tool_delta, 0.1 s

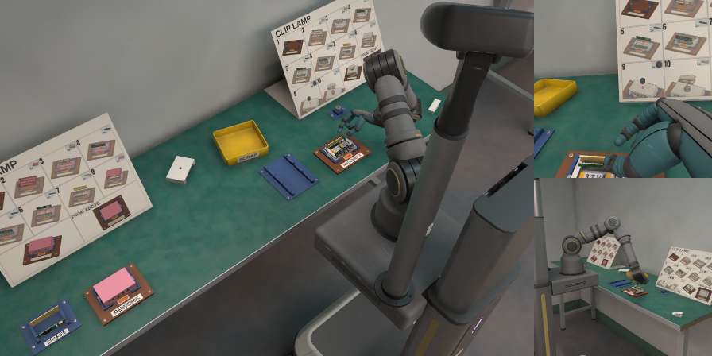R 220 1192 1172, -68 65 -35, -41 6 91, 6, tips 12 26 104, 13 53 105, 5 36 62. Base. Camera 1252, -1 77 64, 100 1 0

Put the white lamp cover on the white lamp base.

R507501509502500498501t500497500i500502500m499499500 B500500500
